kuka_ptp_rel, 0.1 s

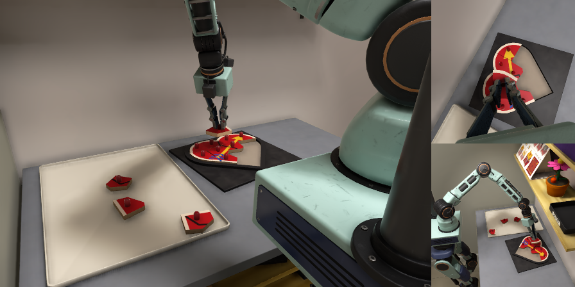R joints -32 58 -46 95 43 30 18, 627 -76 890, 25 -27 -93, -73 -68 1, 12. Torso joints 410. Base. Camera -178 370 1227, 80 -43 -41, -47 -88 2

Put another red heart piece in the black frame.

PTP_REL {A1 1.59, A2 2.54, A3 -2.04, A4 -2.22, A5 0.40, A6 2.79, A7 5.50}
GRIP(6.3)
